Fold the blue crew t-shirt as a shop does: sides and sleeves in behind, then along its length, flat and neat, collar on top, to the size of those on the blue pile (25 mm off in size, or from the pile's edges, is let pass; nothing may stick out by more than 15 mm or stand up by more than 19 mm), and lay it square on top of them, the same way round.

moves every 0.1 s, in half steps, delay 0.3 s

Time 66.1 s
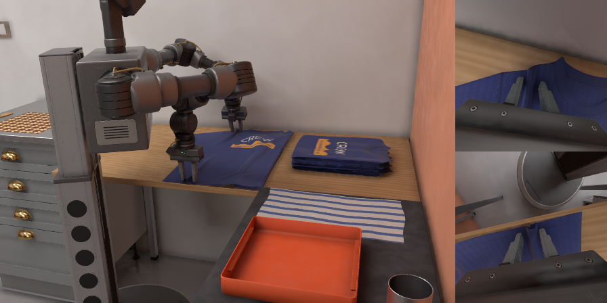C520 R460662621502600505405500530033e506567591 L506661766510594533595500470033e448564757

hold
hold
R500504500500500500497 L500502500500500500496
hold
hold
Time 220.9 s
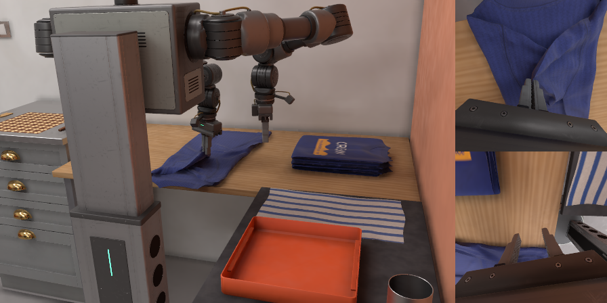C520 R528625619500600501495501400044e577529596 L476646647493600505426491567003e430547659

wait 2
L503504497
L507510495499500498500
L511518491
L516522491499500498500e505528487
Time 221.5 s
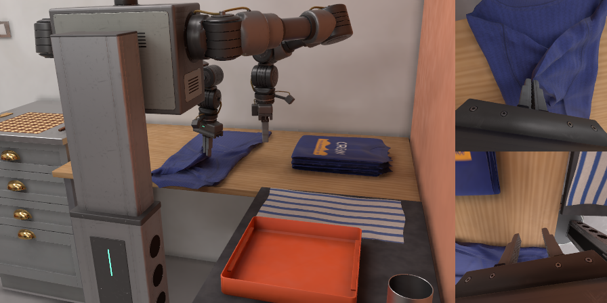C520 R528625619500600501495501400044e577529596 L476646646493600505426491567003e431548658

L517526488e504534485
L515528489499498498500e506534484
L511528491
L512526493
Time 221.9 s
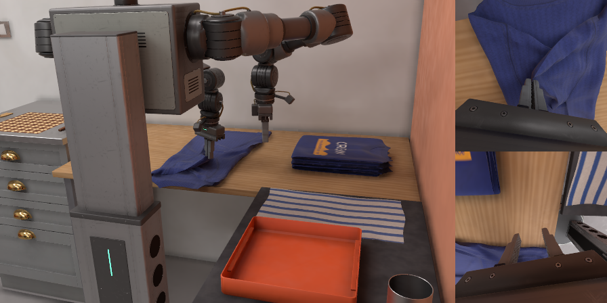C520 R528625619500600501495501400044e577529596 L479650645494600504426492567003e432553656

L509524492
L507516495500500500514
L503508497e499514494
hold
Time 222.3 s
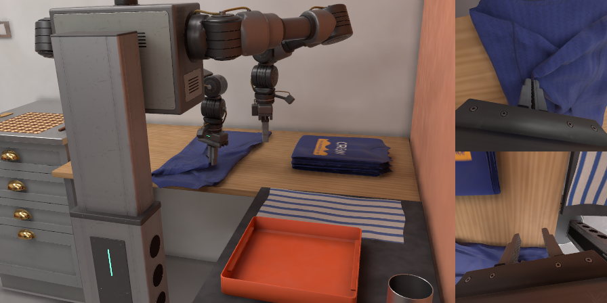C520 R528625619500600501495501400044e577529596 L481656643494600504426493567003e434557653

hold
L498500501500500500516
hold
L500500500
